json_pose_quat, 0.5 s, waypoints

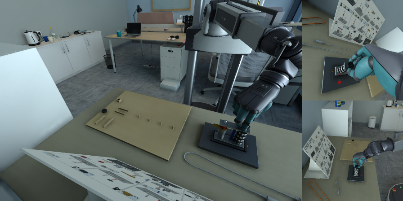R 720 196 111, 1 -4 -100, 83 -56 3, 17, tips 13 33 121, 23 65 123, 6 63 122, -8 29 69, -16 30 59. Base. Camera 1119 88 443, -70 -40 -59, -46 89 -6
{"arm": {"position": [0.720, 0.196, 0.111], "rotation": [0.021, 0.882, 0.471, -0.004], "gripper": 0.017, "thumb": [0.013, 0.033, 0.121], "index": [0.023, 0.065, 0.123], "middle": [0.006, 0.063, 0.122], "ring": [-0.008, 0.029, 0.069], "little": [-0.016, 0.030, 0.059]}, "base": [0.000, 0.000, 0.000]}

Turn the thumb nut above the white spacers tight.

{"arm": {"position": [0.721, 0.195, 0.111], "rotation": [0.022, 0.999, -0.032, -0.015], "gripper": 0.002, "thumb": [0.017, 0.042, 0.118], "index": [0.023, 0.062, 0.122], "middle": [0.006, 0.061, 0.122], "ring": [-0.008, 0.028, 0.065]}}
